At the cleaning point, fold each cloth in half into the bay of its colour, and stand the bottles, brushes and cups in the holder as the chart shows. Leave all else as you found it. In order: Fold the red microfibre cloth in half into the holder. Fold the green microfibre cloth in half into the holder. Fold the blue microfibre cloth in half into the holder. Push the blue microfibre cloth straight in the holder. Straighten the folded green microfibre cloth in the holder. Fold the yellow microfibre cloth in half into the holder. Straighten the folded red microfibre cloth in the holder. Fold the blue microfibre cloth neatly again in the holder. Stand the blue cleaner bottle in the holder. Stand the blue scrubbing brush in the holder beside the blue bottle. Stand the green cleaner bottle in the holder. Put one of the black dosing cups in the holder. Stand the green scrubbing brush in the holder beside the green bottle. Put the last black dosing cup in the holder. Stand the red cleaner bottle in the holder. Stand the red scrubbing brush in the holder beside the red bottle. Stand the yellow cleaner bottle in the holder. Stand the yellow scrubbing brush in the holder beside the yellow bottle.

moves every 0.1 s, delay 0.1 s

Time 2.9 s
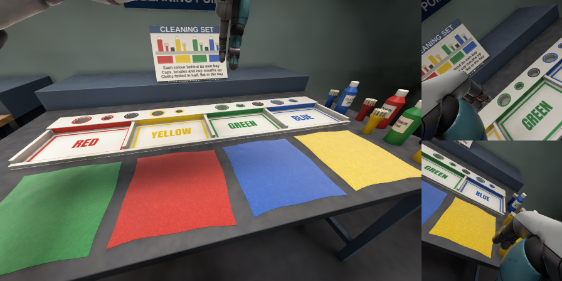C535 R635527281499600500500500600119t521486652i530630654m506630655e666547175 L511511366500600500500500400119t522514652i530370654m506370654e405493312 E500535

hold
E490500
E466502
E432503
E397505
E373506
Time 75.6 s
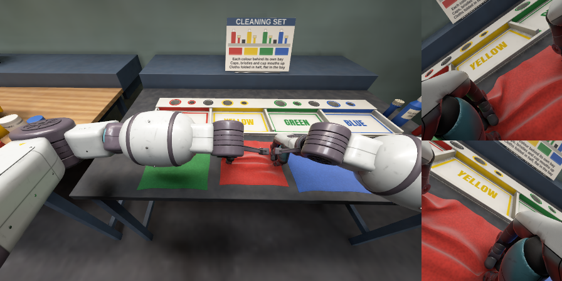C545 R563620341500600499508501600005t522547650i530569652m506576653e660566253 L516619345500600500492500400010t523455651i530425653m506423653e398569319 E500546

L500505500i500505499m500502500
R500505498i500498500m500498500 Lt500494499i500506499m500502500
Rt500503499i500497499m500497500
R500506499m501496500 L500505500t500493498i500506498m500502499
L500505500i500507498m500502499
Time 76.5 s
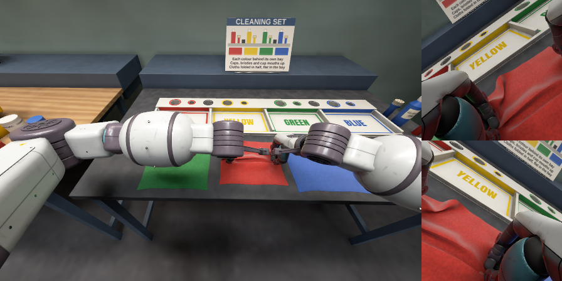C545 R563620341500600500508500600000t522551649i530567652m506574653e659566253 L516619345500600500492500400000t523450650i530431652m506427652e398570319 E500546

Rt500500501
Rt500499501i500500501 Lt500497500
R500505498t501504499i500497499m500496500 L500503500t500492498i500505499m500503500
R500504498t502512496i500492497m500493499 Lt501487496i499508498m500504499
R500504498t502513495i500491496m500492498 Lt500487495i499509497m500505499
L499502500t501487495i499509497m500505499
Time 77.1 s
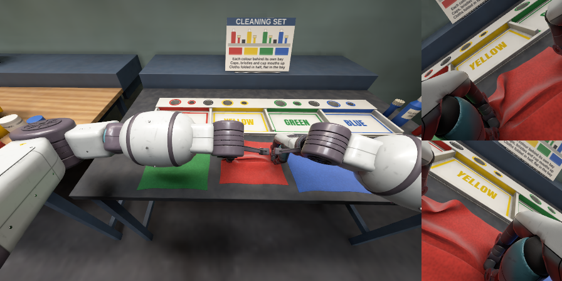C545 R563620341500600500508500600000t522553650i530565652m506573653e660565252 L516619345500600500492500400000t523447650i530433652m506430653e398570319 E500546

R500503498t501511496i499491497m500493498 Li500509497
R500503499 Li500509497
Lt501488495i500510496m501504498
Rt502512495i500490496m501494498
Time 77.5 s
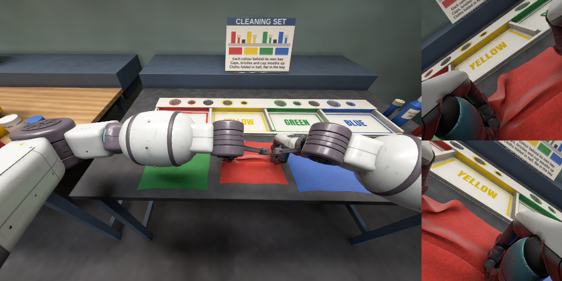C545 R563620341500600500508500600000t521553650i530565653m505570653e660565252 L516619345500600500492500400000t522446650i529433653m506431653e398570319 E500546

Rt502513495
hold
Ri499489496
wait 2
R500502499m500494498 L500501500
R500500499 L500499500
R500497499 L500496500
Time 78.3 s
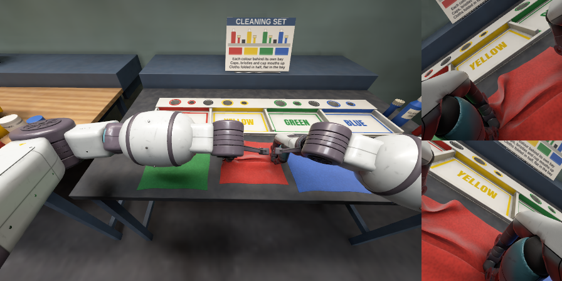C545 R563620341500600499508501600000t521553650i530565653m506569653e660565252 L516619345500600500492500400000t522446650i530433653m506432653e398570319 E500546

R500494499t503513495 L500493500
R500491499i499489495m500496498 L500491500
R500491499t503513495i499488495 L500491500
R500491500 L500491501500500501500
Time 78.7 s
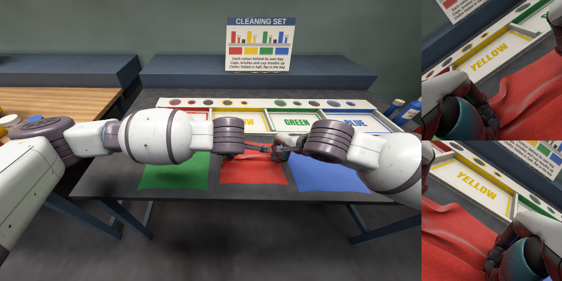C545 R563618340500600499508501600000t521554650i530565653m506564652e660565252 L516617345500600500492500400000t522446650i530433653m506432653e398569319 E500546

R500491500 L500491501
R500491500 L500491500
R500492499 L500491500
R500494499500500499500t501492503i500502501m500504503 L500493500
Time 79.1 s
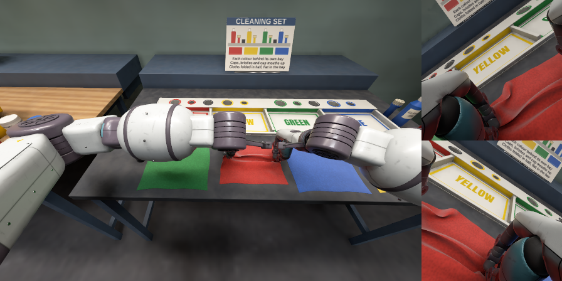C545 R563614340500600499508501600000t520554650i530565653m506564651e660564252 L516613345499600500492500400000t522446650i530433653m506432653e398567319 E500546

R500496500t501495503i500499501m500501503 L500496500
Rt501496503
Rt501500502
Rt501499501i500502500m500503500 L500500500
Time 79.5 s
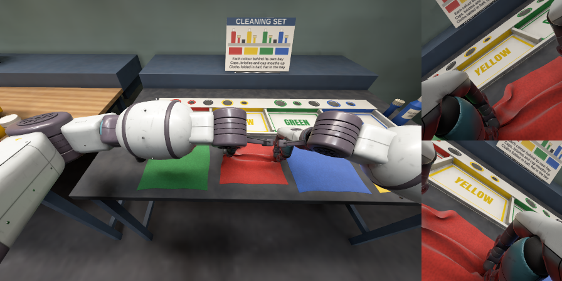C545 R563612340500600499508501600000t521549652i530566655m506565654e660563253 L516611345499600500492500400000t522446650i530433653m506432653e399566320 E500546

Rt501495500i500506500m500507500
Rt501500500i500502500m500502500
R499501501t500498500i500503500m500503500
R499502502501500500500
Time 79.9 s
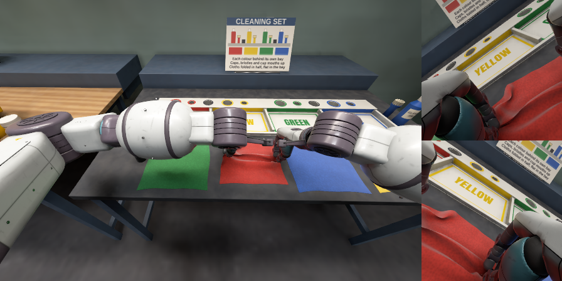C545 R563612340501600499508501600002t522547653i530569654m506569654e660563253 L516611345499600500492500400000t522446650i530433653m506432653e399566320 E500546

R499503502t500495500i500505500m500505500
R499503502t500498500i500502500m500501500
R499503501t500497500i500503500m500503500
R500504501t500499500i500501500m500500501
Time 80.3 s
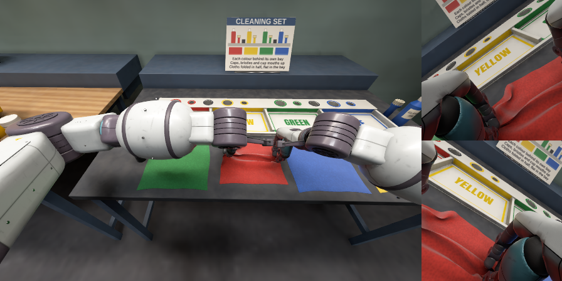C545 R562613341501600500508500600008t521544653i530572655m506572654e659564253 L516611345499600500492500400000t522446650i530433653m506432653e399566320 E500546

R500504500t500496500i500504500m500504500
R500504500t500499500i500501500m500501500
R500503500t500497500i500503500m500503500
R500503500t500499500i500500501m500501500
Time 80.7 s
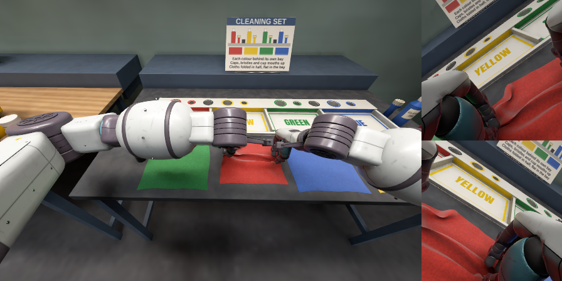C545 R562615341501600500508500600013t521542653i530575654m506575654e659565253 L516611345499600500492500400000t522446650i530433653m506432653e399566320 E500546

R500503500t500496500i500504500m500504500
R500504500t500493500i500506500m500507500
R500504500t500490500i500509500m500510500
R500503500t500489500i500511500m500511500
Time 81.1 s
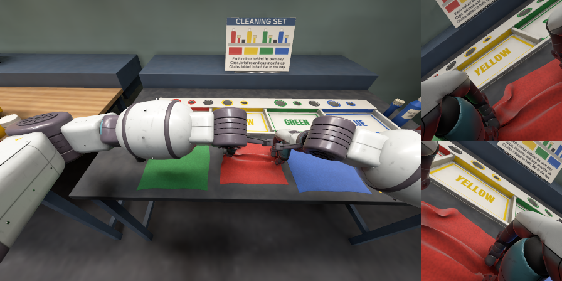C545 R562616341501600500508500600020t521538653i530578655m506578654e659565253 L516611345499600500492500400000t522446650i530433653m506432653e399566320 E500546

R500503500t500489500i500511500m500511500
R500503500t500491500i500509500m500508500
R500504500
R500503500
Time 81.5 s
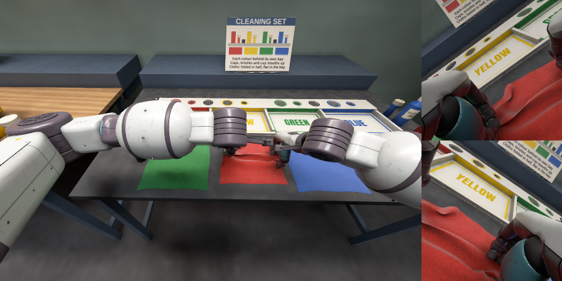C545 R562617341501600500508500600045t521525653i530591655m505591654e659566253 L516611345499600500492500400000t522446650i530433653m506432653e399566320 E500546

R500503500
R500503500
R500503500
R500503500
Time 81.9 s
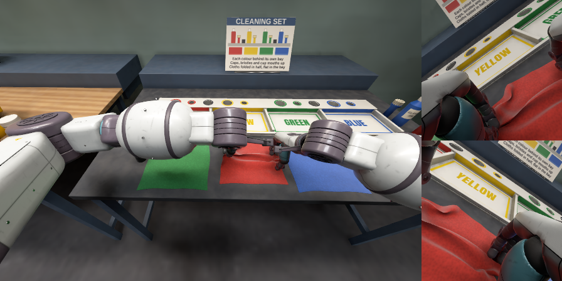C545 R562619341501600500508500600050t521523653i530593655m505593654e659566253 L516611345499600500492500400000t522446650i530433653m506432653e399566320 E500546

hold
hold
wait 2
R500501500
hold
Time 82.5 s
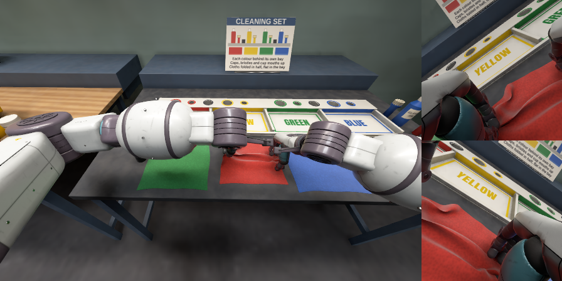C545 R562619341501600500508500600050t521523653i530593655m505593654e659566253 L516611345499600500492500400000t522446650i530433653m506432653e399566320 E500546

R500502500
R500502500
R500502500
Rt500503500i500498500m500498500
Rt501506500i500497500m500499500
Rt501509499i500494499m500498499
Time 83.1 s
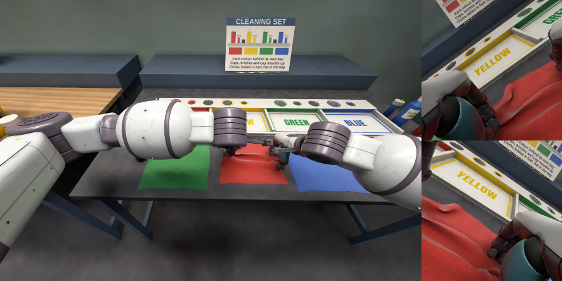C545 R562620341501600500508500600049t521523653i530593655m505592654e659566253 L516611345499600500492500400000t522446650i530433653m506432653e399566320 E500546

Rt501512498i500493498m500497499
Rt501514497i500491498m500496499
Rt501517496i500490498m500494499
Rt501517496i500489498m500494499
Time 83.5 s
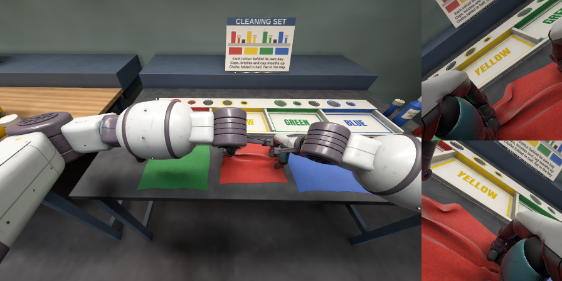C545 R562620341500600500508500600031t522535651i530585653m506589653e659567253 L516611345499600500492500400000t522446650i530433653m506432653e399566320 E500546

Rt501513497i500490498m500494499
Rm500495500
R500501500t500500501i500498500
Rt499495503i500501502
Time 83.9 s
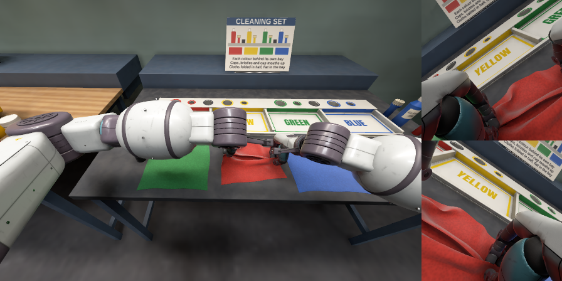C545 R562620341501600500508500600008t523550648i530575652m506582653e659567253 L516611345499600500492500400000t522446650i530433653m506432653e399566320 E500546

R500502500t499492503i500503502m500500501
Rt499493503
Rt499495502m500499501
hold
